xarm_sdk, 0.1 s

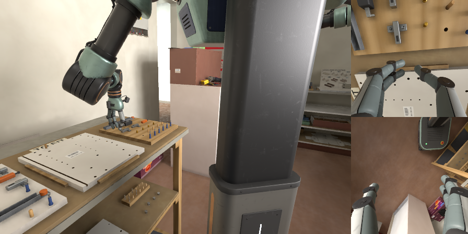R 351 -380 280, 0 0 -100, 0 100 0, 126, tips 0 -75 146, 12 74 147, -12 74 147. L 399 396 87, 8 2 -100, -72 -69 -7, 19, tips 0 19 146, 12 -17 147, -12 -18 147. Base. Camera -498 266 393, 94 -16 -29, -17 -99 0
right.set_servo_cartesian([351.1, -380.0, 280.0, 180.0, -0.1, -180.0])
right.set_gripper_position(850)
right.move_thumb(0.0, -74.9, 145.6)
right.move_index(11.5, 73.6, 146.7)
right.move_middle(-11.5, 73.6, 146.7)
left.set_servo_cartesian([399.4, 396.5, 87.3, -175.9, -2.7, -46.3])
left.set_gripper_position(129)
left.move_thumb(0.0, 18.8, 145.6)
left.move_index(11.5, -17.5, 147.0)
left.move_middle(-11.5, -17.5, 146.7)
base.move(0.0, 0.0, 0.0)

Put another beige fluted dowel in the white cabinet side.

right.set_servo_cartesian([351.0, -380.1, 279.7, 179.9, -0.1, -180.0])
left.set_servo_cartesian([411.6, 340.3, 87.5, -175.4, -3.5, -42.3])
left.move_thumb(0.0, 19.2, 145.5)
left.move_index(11.5, -17.6, 146.9)
left.move_middle(-11.5, -17.4, 146.3)
base.move(-0.1, 0.0, 0.0)
